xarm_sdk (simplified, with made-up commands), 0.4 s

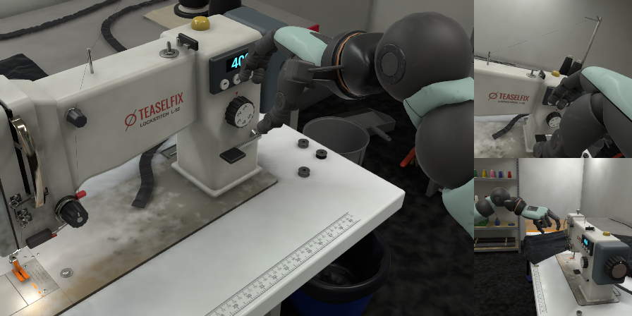R 530 -64 1035, 50 13 -86, 79 -47 39, 60, tips 15 10 125, 24 85 126, 5 85 125, -11 40 66, -27 38 60. Base. Camera 137 343 1361, 58 -55 -59, -68 -73 1
arm.set_servo_cartesian([529.8, -63.6, 1035.0, 155.6, -19.7, 68.0])
arm.set_gripper_position(532)
arm.move_thumb(15.2, 9.5, 124.6)
arm.move_index(23.9, 84.6, 125.8)
arm.move_middle(5.0, 84.6, 125.3)
arm.move_ring(-11.3, 40.2, 66.1)
arm.move_little(-27.1, 37.7, 59.8)
base.move(0.0, 0.0, 0.0)

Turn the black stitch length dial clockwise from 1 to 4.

arm.set_servo_cartesian([559.4, -126.2, 984.7, 140.2, -26.3, 60.6])
arm.set_gripper_position(473)
arm.move_thumb(15.2, 13.1, 124.2)
arm.move_index(23.7, 81.1, 125.2)
arm.move_middle(5.0, 80.9, 125.0)
arm.move_ring(-11.3, 39.7, 66.5)
arm.move_little(-26.9, 37.7, 58.9)
base.move(-0.1, 0.1, 0.0)
